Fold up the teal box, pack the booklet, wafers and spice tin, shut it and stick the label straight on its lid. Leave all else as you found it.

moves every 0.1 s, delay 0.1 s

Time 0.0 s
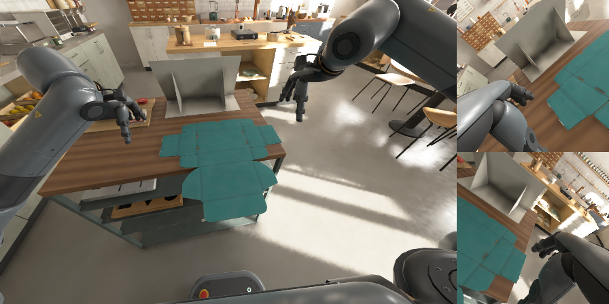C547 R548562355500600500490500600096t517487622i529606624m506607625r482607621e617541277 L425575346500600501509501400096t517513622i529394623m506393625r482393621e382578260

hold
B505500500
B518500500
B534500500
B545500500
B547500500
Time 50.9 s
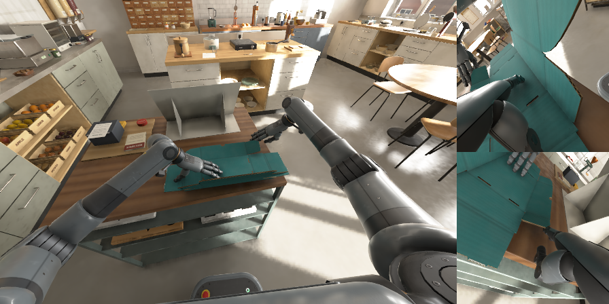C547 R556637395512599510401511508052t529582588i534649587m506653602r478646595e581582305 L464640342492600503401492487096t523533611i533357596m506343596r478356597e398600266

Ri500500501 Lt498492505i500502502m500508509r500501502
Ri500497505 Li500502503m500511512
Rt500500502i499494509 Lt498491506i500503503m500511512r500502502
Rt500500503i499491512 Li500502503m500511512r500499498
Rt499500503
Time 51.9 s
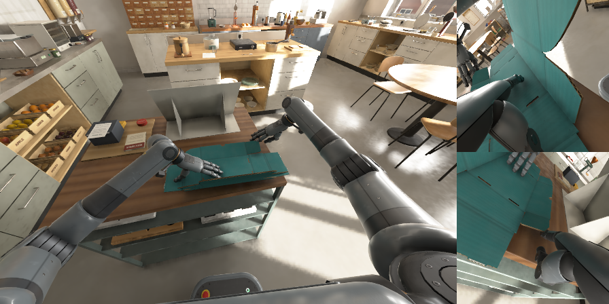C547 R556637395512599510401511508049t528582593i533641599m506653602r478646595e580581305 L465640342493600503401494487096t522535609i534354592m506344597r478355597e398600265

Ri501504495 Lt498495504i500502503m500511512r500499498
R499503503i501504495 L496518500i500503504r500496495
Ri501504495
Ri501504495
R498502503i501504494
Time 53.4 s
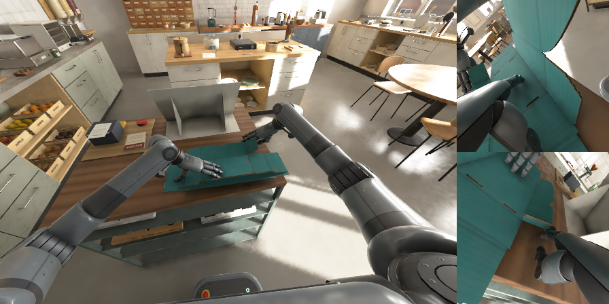C547 R542639393507598516400507505046t528582593i532634605m506653602r478646595e579587303 L465641342494600503401494487096t522536609i533357596m506344598r478352592e398600265

R486499499498497504500i501510489
R487498500498497504500i501510489
R489498500498497503500i501510489
Rt500501499i501510488
Ri501509488
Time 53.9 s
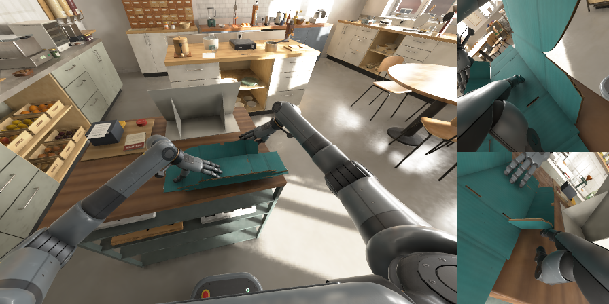C547 R539638392502599513400501501050t528582593i533643596m506653602r478646595e578586303 L465641342494600503401495487096t523536608i533357596m506345598r478352592e398600265

Ri501505492
hold
Ri500501498
Rt500500501i500497504
Ri499493508
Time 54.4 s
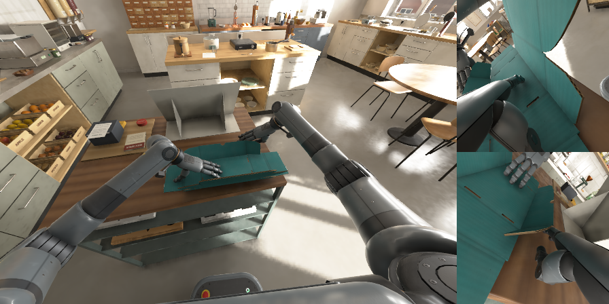C547 R538638392502599513400501501050t527582593i533644595m506653602r478646595e577586303 L465641342494600503401495487096t523536608i533357596m506345598r478352592e398600265

Ri499492509
Ri499493508
Ri500498504 L496518499
Ri500502498
R500502502i501509489
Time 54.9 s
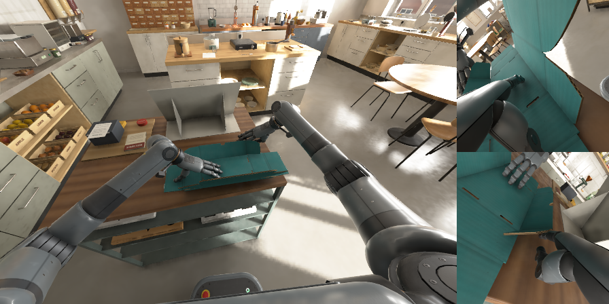C547 R538638392502599513400502501046t527582594i533637603m506653602r478646595e577586303 L465641342494600503401495487096t523536608i533357596m506345598r478352592e398600265

Ri501508491
Rt500500499i501509489
Ri501509488
R497499502i501506491
Ri500503495
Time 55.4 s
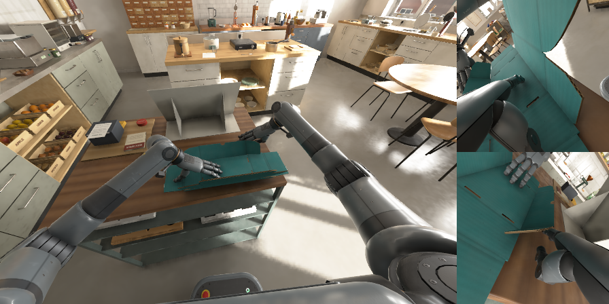C547 R538638392502599513400502501051t528582593i534647591m506653602r478646595e578586303 L465641342494600503401495487096t523536608i533357596m506345598r478352592e398600265

Ri500500499
Ri499495506
Ri499492510
R497498501499499501500i499493509
R496496499498497502500i499494507
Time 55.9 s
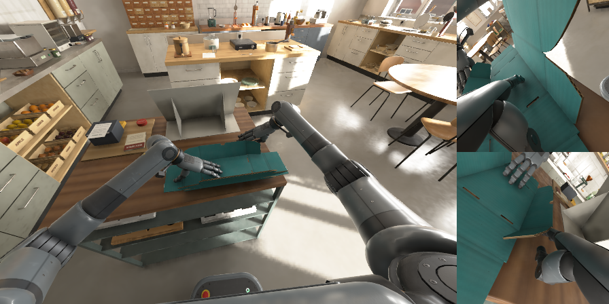C547 R538637392501599512400501500047t528582593i533638602m506653602r478646595e578586303 L465641342494600503401495487096t523536608i533357596m506345598r478352592e398600265

R494492496498495503500i500499502
R490487493497494503500i501505495
R485485490497495501500
R481485488498496498500i501504495
R485489485499496495500i501504495
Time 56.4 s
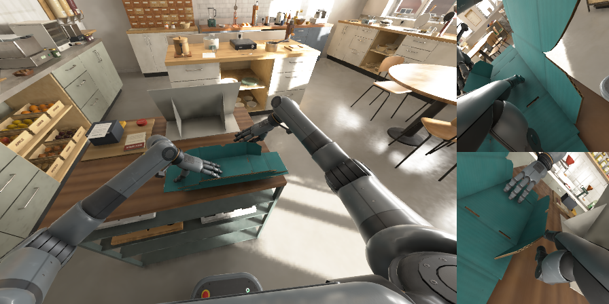C547 R532631387499600509400499493048t528582592i533641599m506653602r478646595e578586303 L465641342494600503401495487096t523536608i533357596m506345598r478352592e398600265

R489492483500496493500i501504495e511501494
R493494486501497493500i501504495e512500494
R497496490501498494500i501504494
R499499495501499497500
R499501498500499499500t500499503i500504495
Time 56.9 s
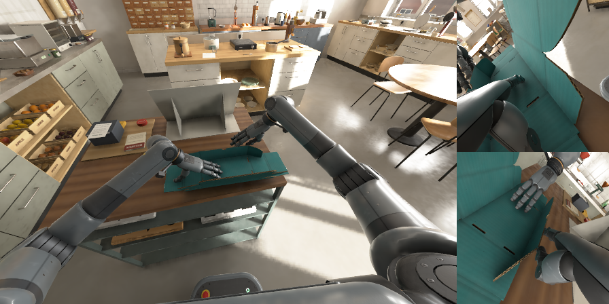C547 R530627380509599511401509491050t527582593i533644595m506653602r478646595e583586301 L465641342494600503401495487096t523536608i533357596m506345598r478352592e398600265

Rt500498505i500501497
Rt500498505i500499500
Rt500497505
R500501500500498499500t500497506i500498503
R501500497501498497500t499498504i499496506
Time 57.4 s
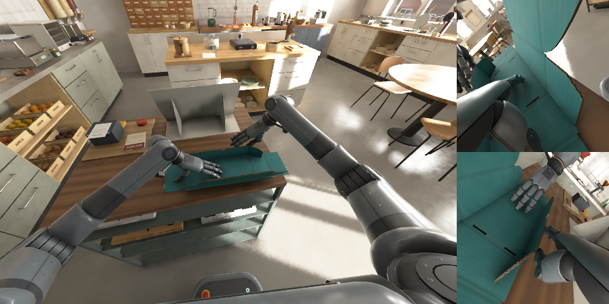C547 R530627380509599511401510491052t527579600i533643595m506653602r478646595e584586300 L465641342494600503401495487096t523536608i533357596m506345598r478352592e398600265

R503500494502498495500t499499501
R505500491503498493500t499502497
R506502492503498493500
R506504494502497494500t500501498
R505506497501497496500
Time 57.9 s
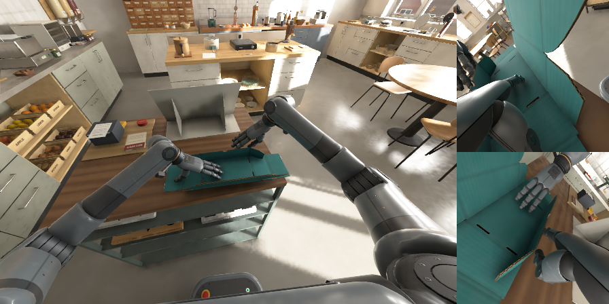C547 R532624376517597516402518493052t526580599i533643596m506653602r478646595e588587298 L465641342495600503401495488096t521536608i533357596m506344598r478352592e398600265

hold
Ri499496504
R500502503500500500500i500497504
hold
hold
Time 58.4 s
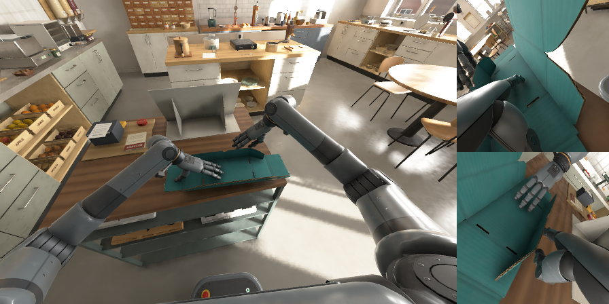C547 R532624376517597516402518496052t526580599i533643597m506653602r478646595e589587297 L465641342494600503401495489096t521536608i533357596m506344598r478352592e398600265

R500503502i500503495
hold
R501504502499497499500i501504495
R502507502498496499500i501504495
R503510502498494499500i501504495
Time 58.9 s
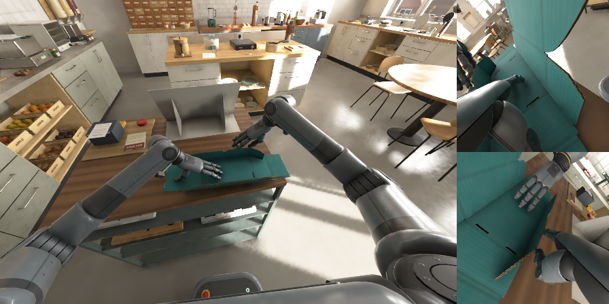C547 R532625376517597515402518495053t526580599i534646593m506653602r478646595e588587298 L465641342495600503401495489096t521536608i533357596m506344598r478352592e398600265

R504508500499495498500i500504494
R504506499500496497500i500503495
R503505498
Ri500500501
R501505500500496498500i500498503
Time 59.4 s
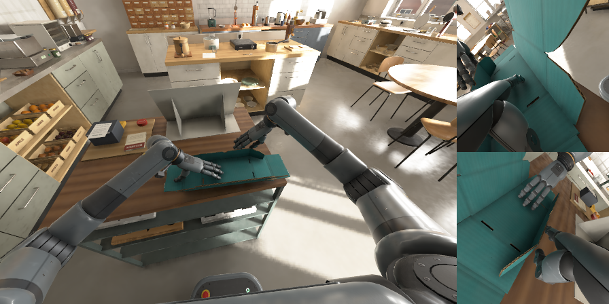C547 R534626376518597515402520493055t526580599i534650587m506653602r478646595e589587297 L465641342495600504401495489096t522536608i533357596m506344597r478352592e398600265

Ri499496507
Ri499491512
R500506501498497501500i499491512
R501510502497498504500i499492511
R504516507495499507500i500498503
R505520511494500510500i500504495
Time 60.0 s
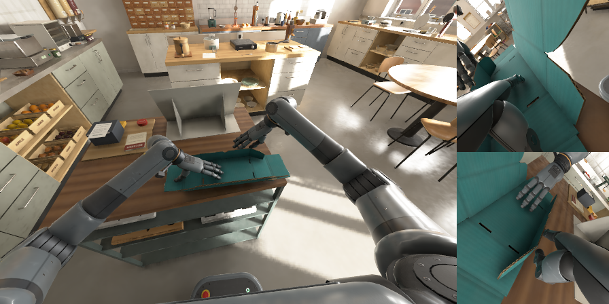C547 R533626376513598512401513494052t526580599i533643597m506653602r478646595e588588298 L466641342495600504401495489096t521536609i533357596m506344598r478352592e398600265

R506521514496499509500i501504495
R505519514498498507500i501504495
R503512510i500504494
R501506506
Ri500499500
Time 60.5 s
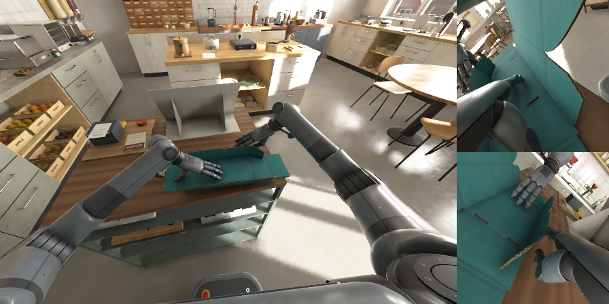C547 R535634381500600507400500494055t526580598i534650587m506653602r478646595e584589299 L465641342494600503401494489096t521536608i533357596m506344598r478352592e398600265

R499503503i500497505 L495518501
Rt498487510i497476524m500481515r502483515
Rt492447525i491420534m500436523r505449525
Rt491426523i492421527m500452518r505454522
R498502503499499500500t493432513i495449510m500471505r503474508
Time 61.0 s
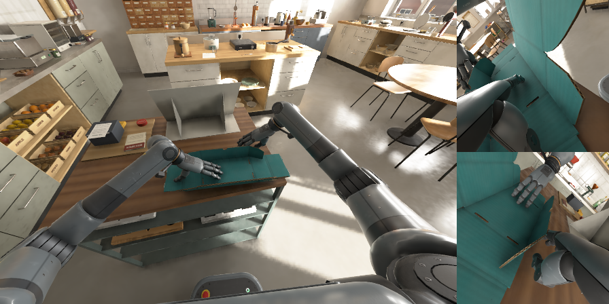C547 R535634381500600507400501493039t520536622i527582625m506602625r482604620e584589299 L465641342494600503401494489096t521536608i533357596m506344598r478352592e398600265

R498501503499500501500t498457502i499488504m500502500r500500502
R496499503499500502500t500475497i501508504m500507500r499508500
R496499502499500502500t500487497i501514502m500507500
R496499502498501501500i502519499
R495499502498501501500i502521497r500501500
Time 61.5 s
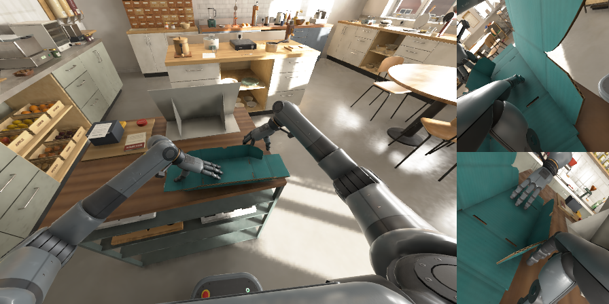C547 R534633381498600505400498494088t517489622i526580629m506606624r482606621e583588300 L465641342494600503401494489096t521536608i533357596m506344598r478352592e398600265

R494498502499500502500i502520496
R494498502499500502500i502519495
R494498502498500502500i502518494
R494498502i501514495
R494498502499501501500i501511495
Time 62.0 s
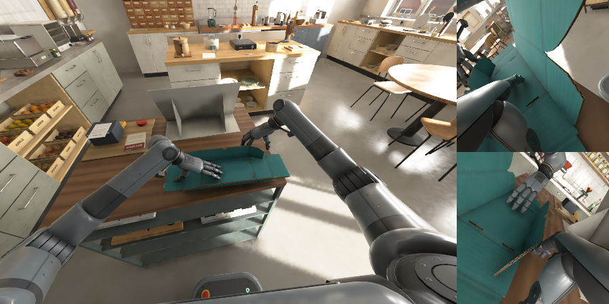C547 R532631380494600503400494495096t517487622i529604624m506607624r482607621e582588300 L465641342494600503401494489096t521536608i533357596m506344598r478352592e398600265

R495498502499501502500i501508496
R495499502498500502500i500504498
R495499502498500502500i500503499
R495499502
R496499502499501501500i500501499
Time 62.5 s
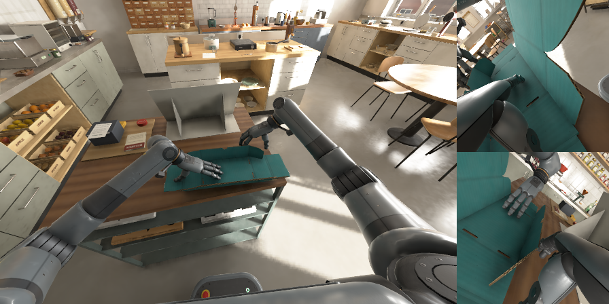C547 R530629380491600501400491496096t517487622i530611622m506607624r482607621e582588300 L465641342494600503401494489096t521536608i533357596m506344598r478352592e398600265

R496499502499501501500i500499500
R497500501499501501500i500498501
R498501501499502501500
R499501501499502500500i500498501
R500502502500502500500i500497501
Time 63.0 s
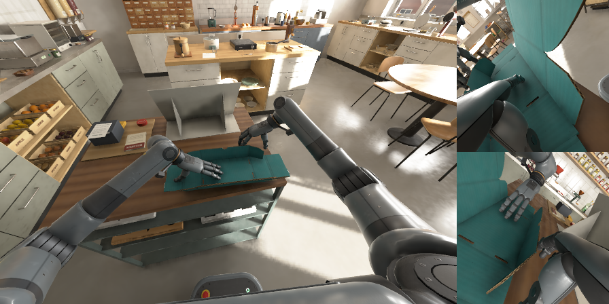C547 R529627379489599500401489499096t517487622i529609622m506607624r482607621e583589300 L465641342494600503401494489096t521536608i533357596m506344598r478352592e398600265

R500502502500502500500i500497501
R499501501500502500500i500497501
R499501501499502500500
R499501501499502500500
R499501502500502500500i500499500
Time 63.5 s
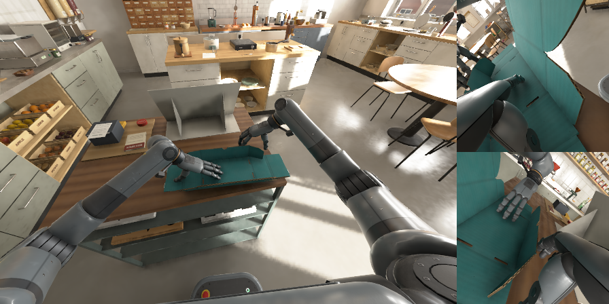C547 R529627378489599500401489504096t517487622i529606623m506607624r482607621e584590298 L465641342494600503401494489096t521536608i533357596m506344598r478352592e398600265

R499502502500502500500
R499502501i500499500
R499501501500501500500i500498501
R499501502500501500500i500497501
Ri500496501
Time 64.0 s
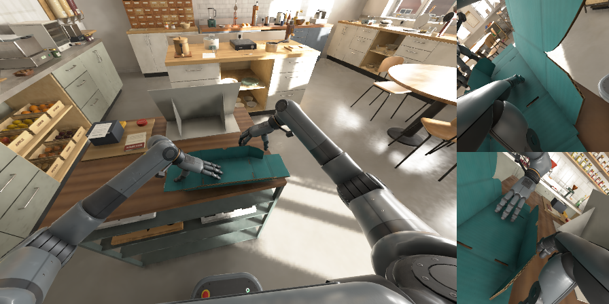C547 R529627378489599501401489507096t517487622i529603624m506607624r482607621e586591297 L465641342494600503401494489096t521536608i533357596m506344598r478352592e398600265

hold
Ri500496501
hold
Ri500497501
Ri500497501
Ri500497501
Ri500496501
hold
Ri500498500
R500502502500502500500
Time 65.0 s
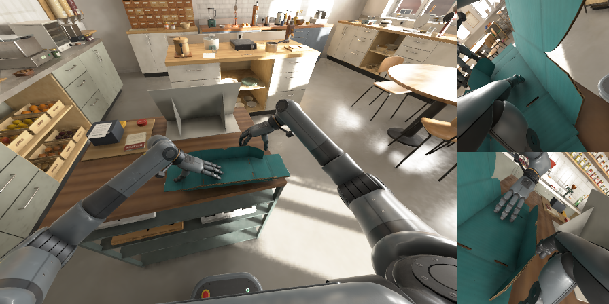C547 R529627378489599501401489507096t517487622i528596626m506607624r482607621e586591297 L465641342494600503401494489096t521536608i533357596m506344598r478352592e398600265

R501502501500506501500i500498500
R503501499500511501500i500498501
R504500497500515502500i500498501
R503500496500516502500
R500500495500516501500i500501499
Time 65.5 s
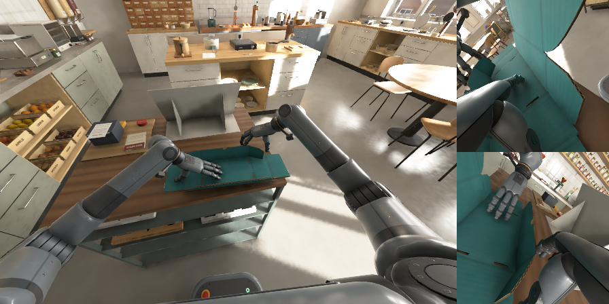C547 R531626376487599503404487525096t517487622i528596626m506607624r482607621e592595289 L465641342494600503401494489096t521536608i533357596m506344598r478352592e398600265

R496500495500516500500i500502499
R492500495500514501500i500501500
R485501496500509501500i500499501
R479502498
R479503501500496499500i500501499
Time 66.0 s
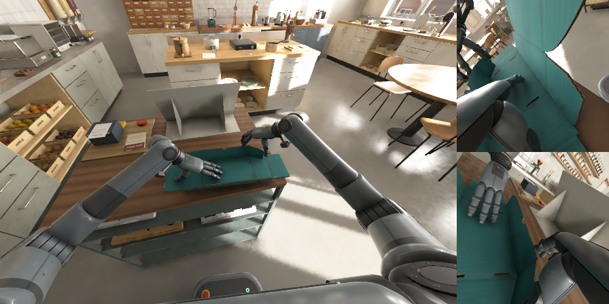C547 R526625372487599507413485547096t517487622i528596626m506607624r482607621e594599283 L465641342494600503401494489096t521536608i533357596m506344598r478352592e398600265

R485502505500490499500i500503499
R492502508499485500500
R495503510499483500500i500502499
R496502508500484500500
R497501503500487500500i500499500
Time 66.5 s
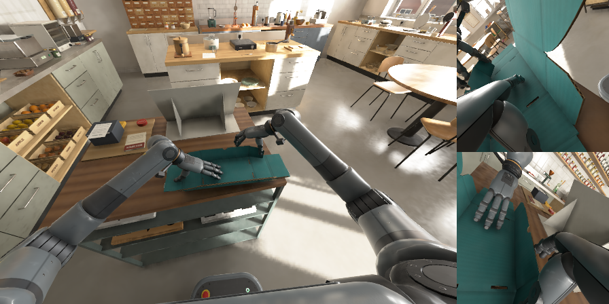C547 R522625374486599503404486524096t517487622i528599625m506607624r482607621e589595291 L465641342494600503401494489096t521536608i533357596m506344598r478352592e398600265

R499501494500492500500i500498501
R500501486i500498501
R501502484499500500500i500497501
R501503486i500499500
R500504491 L495518501
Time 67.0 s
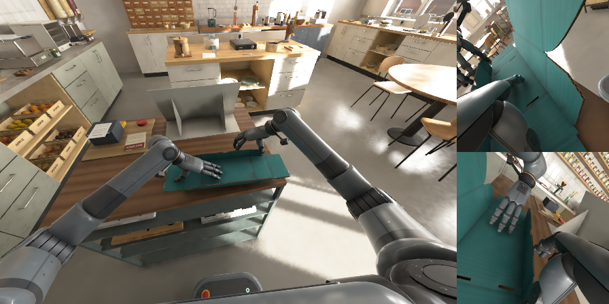C547 R522625367486599503403485519096t517487622i528597626m506607624r482607621e592597287 L465641342494600503401494489096t521536608i533357596m506344598r478352592e398600265

R500504497499500499500
Ri500501500
Ri500499500
Ri500499500
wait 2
Ri500498501
hold
Ri500497501
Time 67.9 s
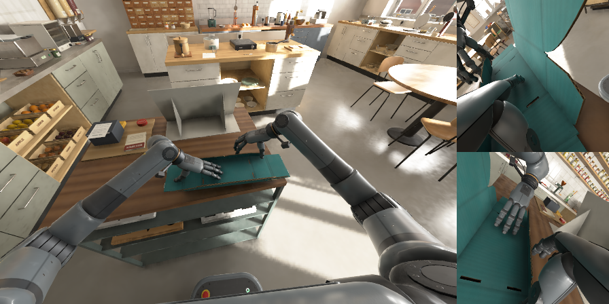C547 R522625366486599503403486519096t517487622i528598625m506607624r482607621e593597286 L465641342494600503401495489096t521536608i533357596m506344598r478352592e398600265

L496518499
L496518497
Ri500498500 L496518496
R499502502i500499500 L496518495
Ri500498500
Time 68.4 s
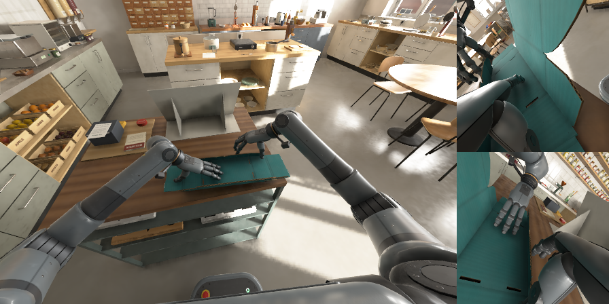C547 R522625366486599502403486519096t517487622i528598625m506607624r482607621e593597286 L465641340494600504401495488096t518536609i533357596m506344598r478352592e398600264

Ri500499500 L497518496
hold
hold
R500504497500501500500i500498500
R500506492500502500500i500498501
R501509489500503500500i500498501
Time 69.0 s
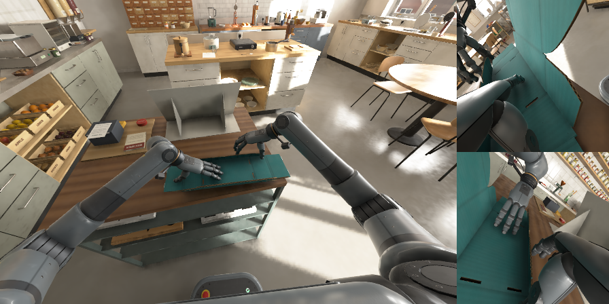C547 R522626364486599503403486521096t517487622i528597625m506607624r482607621e594598284 L465641340494600503401494487096t518536608i533357596m506344598r478352592e398600264

R500511488500503500500i500497501e510503487
R500513490499502499500e508502489
R500513492499501499500i500498500
R499514494
R499515495
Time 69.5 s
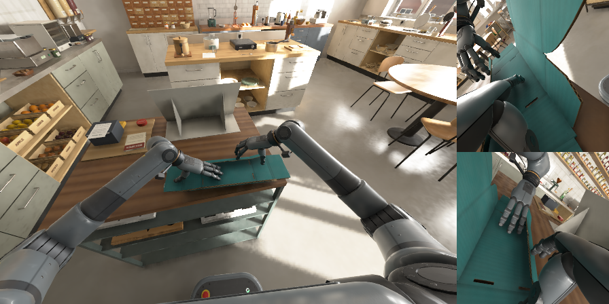C547 R523629360485599505405484526096t517487622i528600625m506607624r482607621e597599279 L465641340494600504401494488096t517536608i533357596m506344598r478352592e397600264

Ri499494502 Lt503496504i500501501m500506507r500501501
Ri499492502 Lt503495505i500501502m500509510r500500499
R496512497i499492502 L496517497t503494506
Ri499493501 Lt503493506i500503503r500501500
Lt504492506r500504504
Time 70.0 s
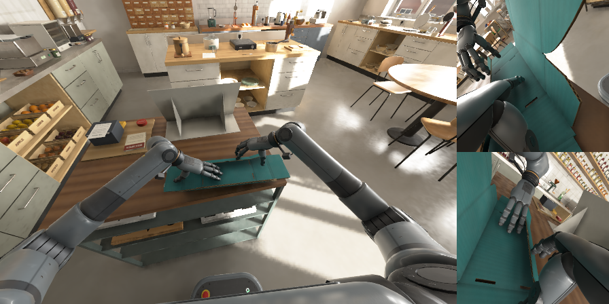C547 R523629360483598505405482526096t517487622i528600625m506607624r482607621e597600278 L465641340492600504401493488096t517534610i533356596m506343596r478354594e397600264

R497509498 Lt504491507i500501501r501505506
R498506500i499491502
R500501503i499490502
R504497507i499490502 L498518498t503495504i500502502m500507509r500499500
R510495513i499491502 Li500503503m500508510
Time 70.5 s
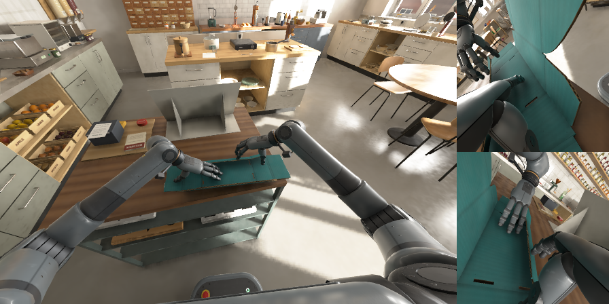C547 R524628361485599504404484525096t517487622i528597626m506607624r482607621e597599280 L465641340492600504401493488096t517534611i533356595m506343596r478356597e398600264

R515494518i499492502 Lt504494505m500510511r500499499
R517495522499497499500 Li499504505m500511513
R516497524499494499500i500499500 Lt504492506i499505505r500496494
R513499526500491498500i500502499 Lt504491506m500511512r500496494
R509501527500489498500i500504499
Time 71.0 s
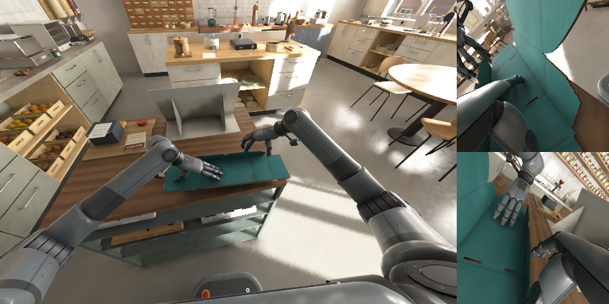C547 R533625373487599502402487515096t517487622i528593626m506607624r482607621e594593288 L465641340493600504401494488096t518535610i533358597m506344598r478355596e397600264

R506503528500488498500i500504499 Lt503495504i500499499m500504504r500497496
R503505528500487497500i500503499 Li500499500m500506507
R501507525500489496500i500504499 L497518497i500501501m500510510r500498497
R501508522500492496500i501508498 Lt503493506i500501502m500511512r500499499
R511506518500496495500i501508498 Li500502503
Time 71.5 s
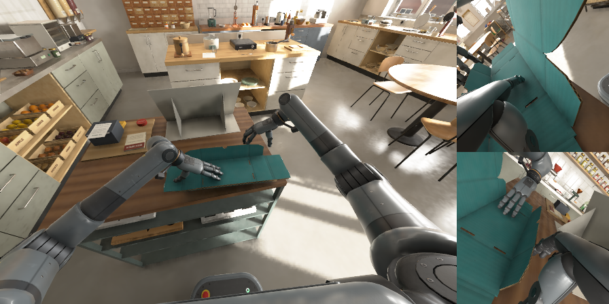C547 R535627385492600499400492496096t517487622i529602624m506607624r482607621e581584303 L465641340493600503401494488096t518535610i533357596m506344597r478354595e398600264

R523503515500500494500i501506498 Lt504492507m500508510
R534500512500504494500i500503499
R540498510500506494500
R535498508500505495500
R526499507499504496500
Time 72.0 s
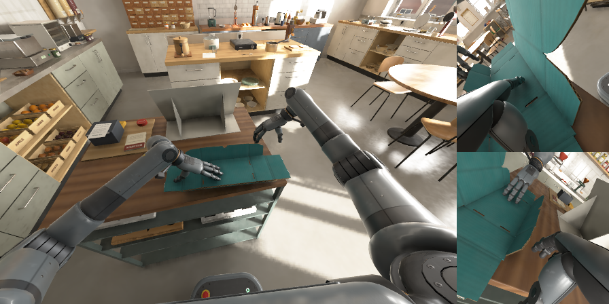C547 R551626389501600500400501502096t517487622i529606623m506607624r482607621e582578305 L465641340492600503401493488096t518534611i533357596m506343596r478353594e397600264

R514501505499502497500
R505501503500501498500
hold
hold
R499502503
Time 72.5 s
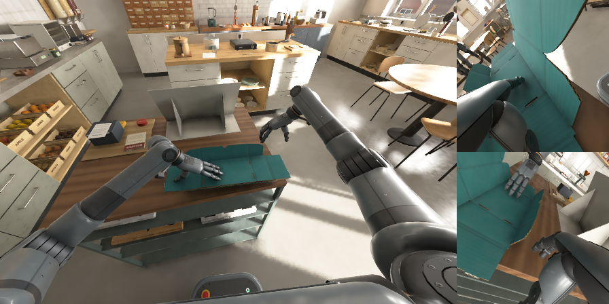C547 R556626390504600500400504504096t517487622i529606623m506607624r482607621e582578305 L465641340492600503401493488096t518534611i533357596m506343596r478353594e397600264

hold
Rt499518502i501514494m500513497r499514494
Rt498528504i501512495m500515496
Rt497532503m500515495r499514493
Rt501534498i501506497m500514494r499513492
Rt504536493i501506497m500514493r499513491
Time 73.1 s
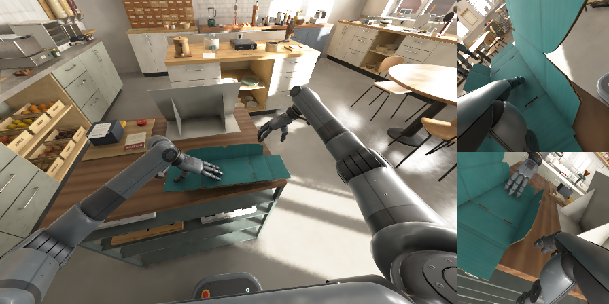C547 R556626390504600500400504504088t514516626i530618618m506623620r480623614e582577305 L465641340492600503401493488096t518534611i533357596m506343596r478353594e397600264

Rt506534489i501506496m500514492r499513491
Rt507531484i501505496m500511493r499511491
Rt507528481i501506495m500508494r499508493
Rt507524479i501507494m500506496r499507493
Rt506519479i501509492m500504497
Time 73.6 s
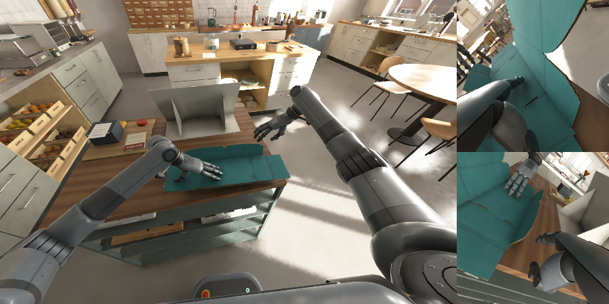C547 R555626390504600500400504504051t524567605i531627611m506642609r479641600e582577305 L465641340492600503401493488096t518534611i533357596m506343596r478353594e397600264

Ri501510491m500503498
Ri501510490m500503498
Ri501508491
Rt500501499i501505495m500503499
Rm500503499
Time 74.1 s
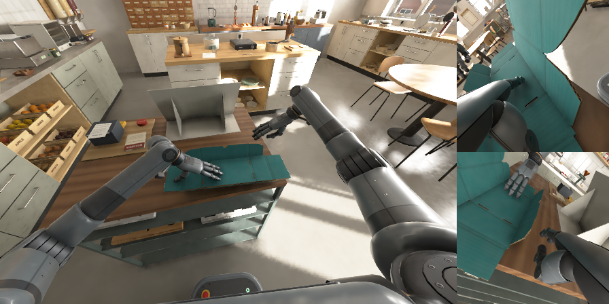C547 R555626390504600500400504504046t529582588i533641598m506647606r478644597e582577305 L465641340492600503401493488096t518534611i533357596m506343596r478353594e397600264

R498502502m500503498
Rm500503496
hold
Rm500502498
Rt500500502
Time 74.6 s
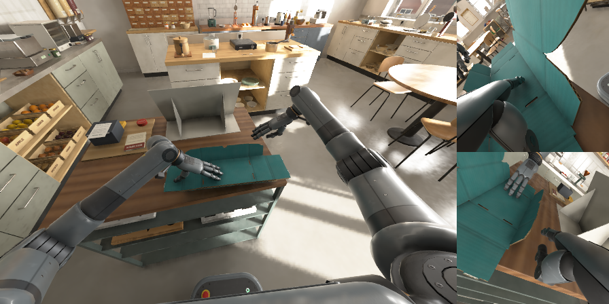C547 R555626390504600500400504504049t529583588i533643597m506652602r478644597e582578305 L465641340492600503401493488096t518534611i533357596m506343596r478353594e397600264

R500502503t500500503
R507503502t499500504
R516505500500501499500t499499504
R522508497
R522513494499502499500
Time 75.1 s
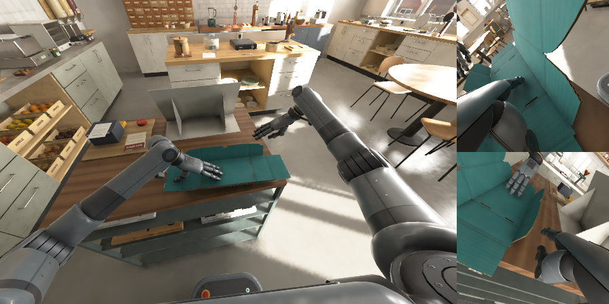C547 R560627389504600500400504505050t528582592i533643597m506653601r478644597e585578304 L465641340492600503401493488096t518534611i533357596m506343596r478353594e398600264

R506518491499502498500
R487522487
R480519483500498499500
R485512481500494499500e513511485
R490505478499491499500e514506487
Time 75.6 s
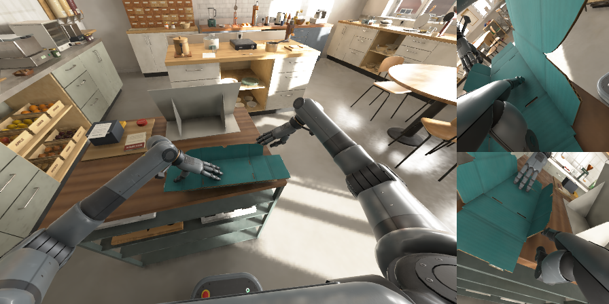C547 R559635381507600500400507504050t528582593i533643597m506653601r478644597e591585296 L465641340492600503401493488096t518534611i533357596m506343596r478353594e398600264

R492500476499490500500e514505486
R491496474499492500500i500501498
R489493472499494500500i500503495
R485492472
R479492474i500502498
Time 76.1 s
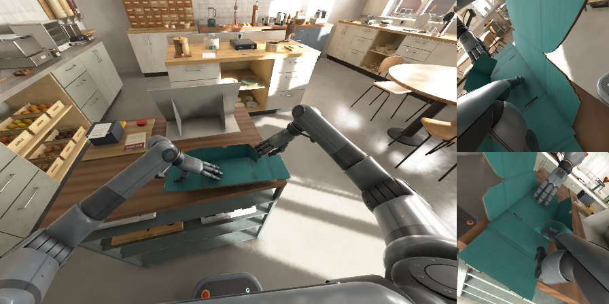C547 R553633365508600501401508491050t528582593i534645593m506652603r478644597e600588287 L465641340492600503401493488096t518534611i533357596m506343597r478353594e397600264

R473494481i500499502m500502497
R470497489i500498503m500503495
R472501498i500498503m500501498
R478503504m500500501r500502498
R491503506i500499501m500499502
